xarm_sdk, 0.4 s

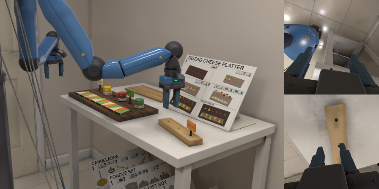R 531 -398 118, 0 0 -100, 100 -1 0, 36. L 252 461 92, 0 0 -100, 94 34 0, 85. Base. Camera -188 -1522 520, 45 86 -26, 89 -46 2
right.set_servo_cartesian([530.9, -398.3, 117.5, -179.9, -0.3, 89.1])
right.set_gripper_position(325)
left.set_servo_cartesian([251.7, 461.4, 91.7, 180.0, -0.1, 110.0])
left.set_gripper_position(767)
base.move(0.0, 0.0, 0.0)

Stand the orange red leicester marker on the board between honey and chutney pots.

right.set_servo_cartesian([541.6, -490.5, 118.7, -180.1, 0.0, 87.8])
left.set_servo_cartesian([251.6, 461.5, 91.7, 180.0, -0.2, 110.0])
base.move(0.1, -0.1, 0.0)
